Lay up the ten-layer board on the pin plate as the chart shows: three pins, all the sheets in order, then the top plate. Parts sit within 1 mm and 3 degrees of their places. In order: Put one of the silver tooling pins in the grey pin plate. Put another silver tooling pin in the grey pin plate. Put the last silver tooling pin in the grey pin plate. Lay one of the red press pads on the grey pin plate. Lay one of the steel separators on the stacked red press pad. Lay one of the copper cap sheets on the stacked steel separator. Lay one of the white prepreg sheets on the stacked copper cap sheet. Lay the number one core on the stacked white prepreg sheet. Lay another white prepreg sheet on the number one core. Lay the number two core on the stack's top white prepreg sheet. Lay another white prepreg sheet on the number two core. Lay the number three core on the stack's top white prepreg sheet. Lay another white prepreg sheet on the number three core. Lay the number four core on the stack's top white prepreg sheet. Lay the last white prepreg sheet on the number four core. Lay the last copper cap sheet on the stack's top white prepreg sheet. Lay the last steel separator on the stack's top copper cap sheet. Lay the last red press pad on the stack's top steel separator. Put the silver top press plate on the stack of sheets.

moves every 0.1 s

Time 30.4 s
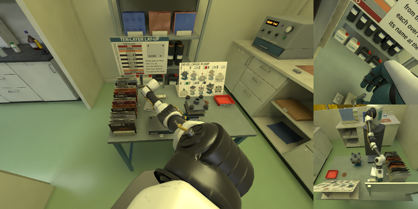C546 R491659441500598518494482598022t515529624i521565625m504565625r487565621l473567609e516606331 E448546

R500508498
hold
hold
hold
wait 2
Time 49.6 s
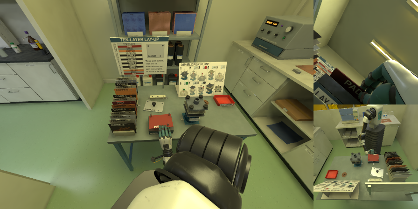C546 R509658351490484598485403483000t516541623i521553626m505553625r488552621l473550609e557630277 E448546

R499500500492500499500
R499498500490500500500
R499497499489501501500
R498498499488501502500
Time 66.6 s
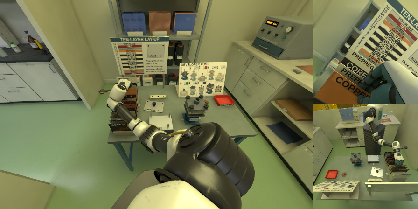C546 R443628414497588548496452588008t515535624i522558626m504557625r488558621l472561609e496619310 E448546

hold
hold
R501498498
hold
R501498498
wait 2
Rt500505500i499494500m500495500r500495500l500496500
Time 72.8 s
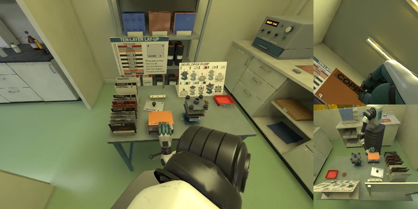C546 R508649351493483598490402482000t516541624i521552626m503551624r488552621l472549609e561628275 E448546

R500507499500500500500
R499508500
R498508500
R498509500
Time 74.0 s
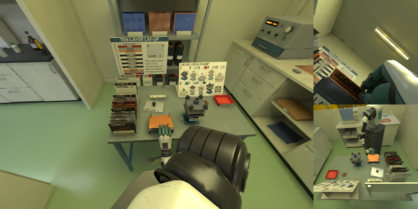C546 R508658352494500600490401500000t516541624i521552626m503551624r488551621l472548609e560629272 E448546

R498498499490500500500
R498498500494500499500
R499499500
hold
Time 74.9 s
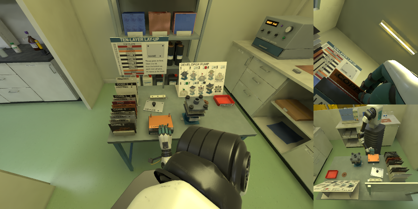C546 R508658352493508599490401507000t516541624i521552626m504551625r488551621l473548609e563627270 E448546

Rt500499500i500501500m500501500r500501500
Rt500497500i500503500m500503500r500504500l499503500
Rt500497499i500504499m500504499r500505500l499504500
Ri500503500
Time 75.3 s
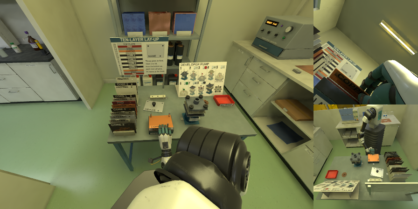C546 R508658352493508599489401507002t516539624i521555625m504555624r488555621l472551608e563627270 E448546

Ri500502500l500502500
Rt500497500
R499499497t500496501
R499499482
R499497468499501500500
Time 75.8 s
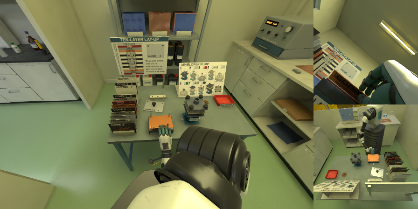C546 R508658348493508599489401507006t516536624i521557626m504556624r488556621l473552608e564627267 E448546

R497486478496502500500
R492474499492503500500t500501500i500502500m500501501r500501500l499506500
R486470522490504500500i500501500m500502501r500502501l499507501
R481472537489503500500l499507501
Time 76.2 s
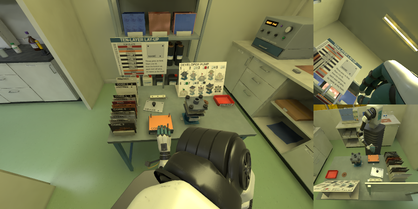C546 R506650347498518598490402518007t516536624i521558626m504557625r488557621l472556609e568624262 E448546

R478474544490502501500t499500500l501504501
R477475544491502501500l501502500
R478476544492502501500
R477477544492501501500
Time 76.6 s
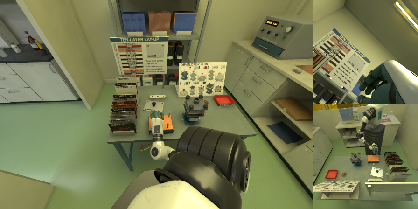C546 R497640365500532595492406532007t515536624i521558626m504558625r488558622l472560609e565626273 E448546

R477477545492501501500
R477477546492502501500
R477478546492502501500
R477478545492501501500
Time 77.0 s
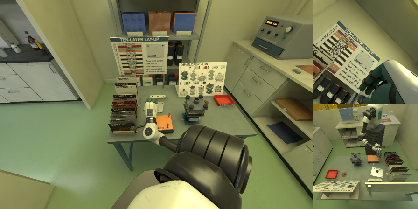C546 R488632385501544590494410544007t515536624i521558626m504558625r488558622l472560609e555629287 E448546

R476479545492501501500
R476479545492501502500
R475480545493500502500
R474480544493500501500
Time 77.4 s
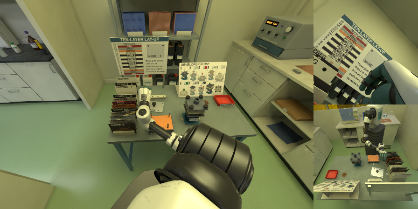C546 R478624404500554584497416554007t515536624i521558626m504558625r488558622l472560609e540629300 E448546

R472481543492500501500
R470482542491500501500
R468482540491500501500
R466481538491500502500
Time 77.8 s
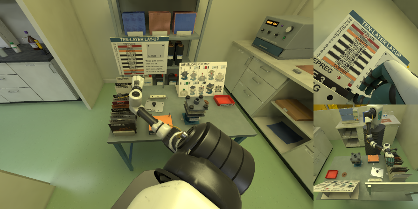C546 R465617422499564577497423564007t515536624i521558626m504558625r488558622l472560609e520623313 E448546

R464481535490500502500
R462481533488499501500
R463484527486499500500
R467489520484499500500
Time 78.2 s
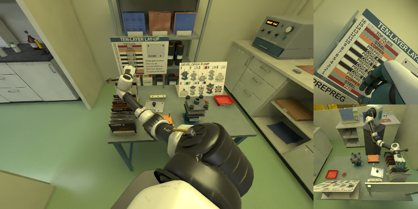C546 R450611436497576565498435576007t515536624i521558626m504558625r488558622l472560609e498609323 E448546

R475500513484499499500
R484511507485498499500
R493515502491499499500
R498513499
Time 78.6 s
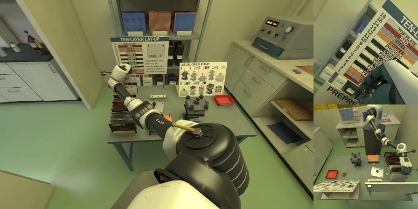C546 R442615440497587549495451587007t515536624i521558626m504558625r488558622l472560609e487597328 E448546

R500511498499500500500
R501509498
R500506498
R500505498
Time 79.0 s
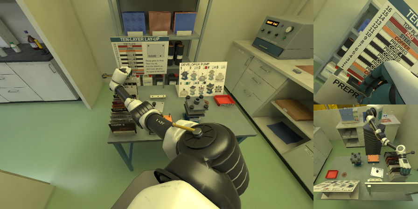C546 R442620440498588548495452588007t515536624i521558626m504558625r488558622l472560609e487597327 E448546

R500503498
R501502498
hold
hold
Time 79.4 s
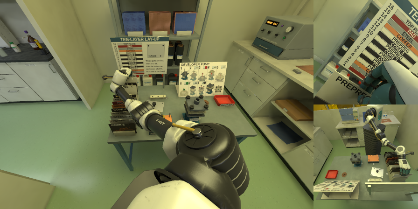C546 R442621440498588548495452588007t515536624i521558626m504558625r488558622l472560609e487597327 E448546

hold
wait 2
R501497497
R502496496
hold
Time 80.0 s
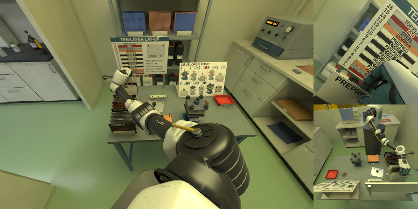C546 R442621439497588548495452588007t515536624i521558626m504558625r488558622l472560609e488598327 E448546

hold
hold
Rt500504501i500494500m500495500r500495500l500495500
hold
Rt500505500i500493499m500495500r500495500l500495500
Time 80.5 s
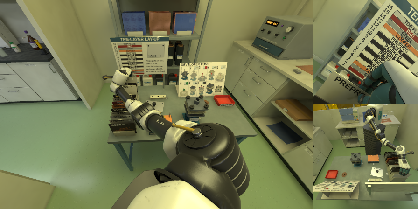C546 R442621439497588548495452588002t515538625i521554626m504554626r488555622l472557609e488598327 E448546

Rt501507497i499495498m500499499r500498499l500494500
Rt502522490i499489495m500496497r500496498
Rt505535481i498483491m500492495r501495498
R500497499t505537479i498481490m500491495r501494498
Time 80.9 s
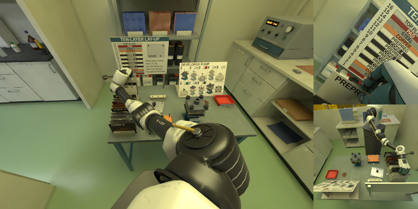C546 R442621439498588547495453588000t515540624i522552625m504553625r487554622l472551609e488598327 E448546

R501492499499500500500t505535480r501494497
R501486500496500500500t505534481m501491495r501493497l500499500
R500482501492499499500
R500481501490498499500i497480490
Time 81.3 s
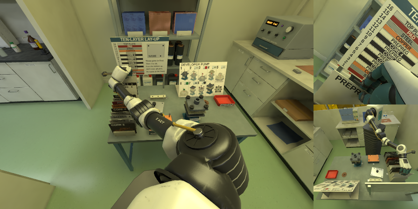C546 R442617440498591541494459591000t515541623i522552625m503553624r488554622l472550609e486594329 E448546

R501479500489497499500
R501477497491496498500
R502474491499496499500
R503475484507497499500
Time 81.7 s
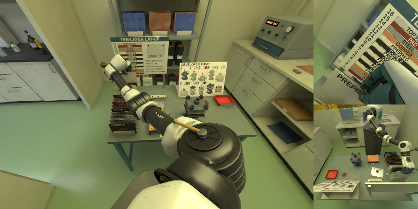C546 R442609438497595532488468594000t516542623i521553625m504552624r488551621l472550609e485588331 E448546

R507479480513497499500
R510482480517498500500t504533481i498479489r500498499
R514486481519499501500
R516489482519499501500
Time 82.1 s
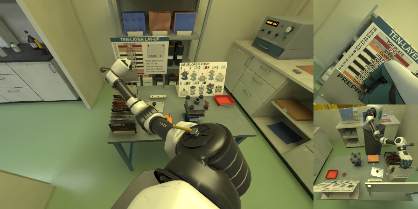C546 R446601432496585552485448584000t516542623i521552625m504551624r488551621l472550609e494605325 E448546

R519490482519499500500
R522490483518499500500
R527491483518499500500
R531494484519500500500
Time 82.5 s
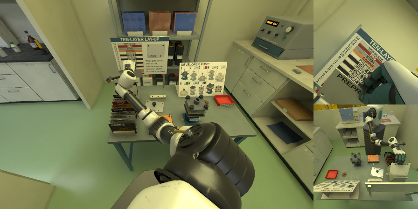C546 R456597425495568574484427566000t516542623i521552625m504551624r488551621l472550609e510617319 E448546

R535503485517503499500
R538512485514507498500
R539520482513509498500
R538523478514509498500
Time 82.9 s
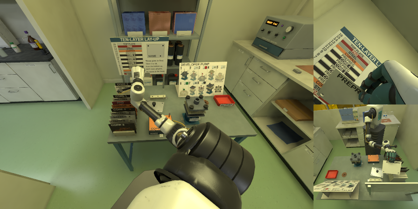C546 R471601419503549587487414549000t516542623i521552625m504551624r488551621l472550609e530622314 E448546

R535524470514507498500
R530523463512505498500
R526522458511503499500
R523521457511501500500t503533482m501493497
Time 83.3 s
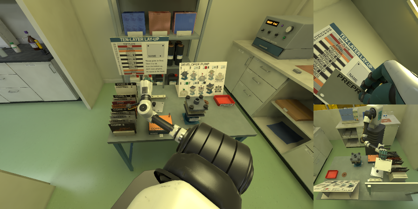C546 R485611405511532594488407534000t516542623i521552625m504551624r488551621l472550609e547625304 E448546

R522522455511500500500
R520522454511500500500
R518523454510499501500
R517523454510497501500
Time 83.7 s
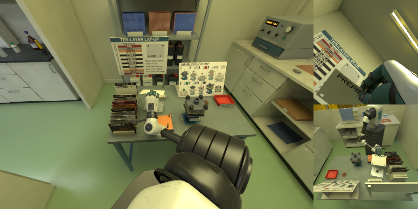C546 R493620386509517598488402518000t516541623i521552625m504551624r488551621l472550609e559625292 E448546

R516524453511496500500
R516524454510496500500
R516524455509495500500
R516524456509494500500
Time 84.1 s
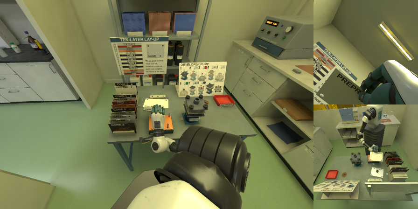C546 R500629366502503600488401503000t516541623i521552625m504551624r488551621l472550609e567624280 E448546

R517525461508494500500
R517525467507494500500
R514523479505495500500
R511521489504496500500
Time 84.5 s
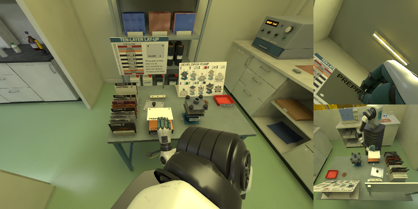C546 R507640352492493599488401492000t516541623i521552625m504551624r488551621l472550609e570623273 E448546

R506513497
hold
R499499500
hold
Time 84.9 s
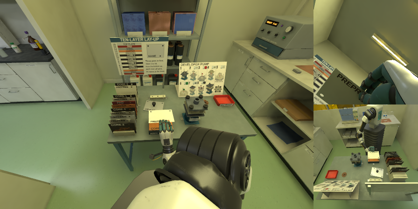C546 R509643351491491599488401490000t516541623i521552625m504551624r488551621l472550609e569624273 E448546

hold
hold
R498499501
R497500502
hold
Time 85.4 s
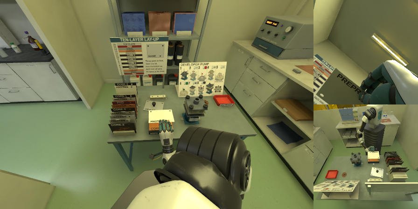C546 R509643351491491599488401490000t516541623i521552625m504551624r488551621l472550609e569624273 E448546

hold
hold
R499508499503500500500
R499515499506499500500
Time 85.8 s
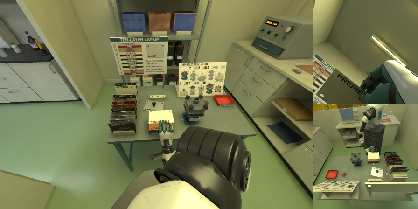C546 R509646351491488599489402487000t516541623i521552625m504551624r488551621l472550609e567625274 E448546

R498513499505499500500
R498508500t502533482i498478489m500494497
R498506500
R499507500
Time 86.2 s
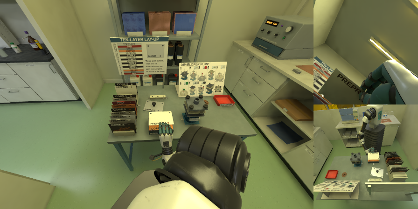C546 R508650351490485598489402484000t515542623i521552625m504551624r488551621l472550609e563627275 E448546

R499508500
R498509500
R498509500
R499509500
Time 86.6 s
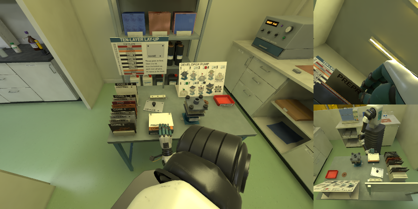C546 R508654351490485598489402484000t515542623i521552625m503551624r488551621l472550609e559629276 E448546

R499508500499500500500
R499508499
R499504500495500500500
R498500501492500499500
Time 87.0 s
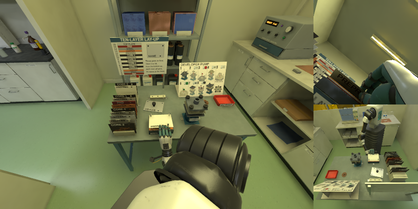C546 R508657351490490599489401489000t515542623i521552625m503551624r488551621l472550609e558629275 E448546

R499498500490500499500
R499498499490500500500
R499498499490501500500
R498498500491501499500
